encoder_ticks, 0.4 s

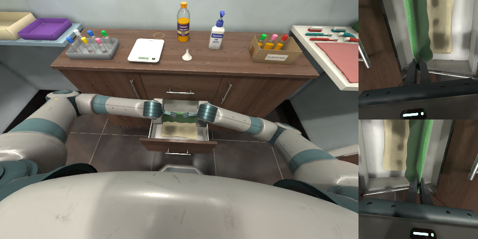R joints 42 28 -74 125 19 -100 -12, 526 -88 574, 51 0 -86, 86 0 51, 9. L joints 58 37 -93 128 26 -89 2, 525 136 573, 50 0 -86, -86 0 -50, 8. Torso joints 501. Base. Head 4 60. Camera 121 5 1210, 50 4 -87, 7 -100 0
2529,2372,1209,3474,2268,909,1915,9,2712,2472,989,3502,2345,1030,2074,8,501,0,0,2048,2094,2730

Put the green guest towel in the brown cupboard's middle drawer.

2531,2367,1203,3421,2240,963,1901,5,2705,2472,987,3458,2313,1066,2064,6,501,0,0,2048,2094,2729
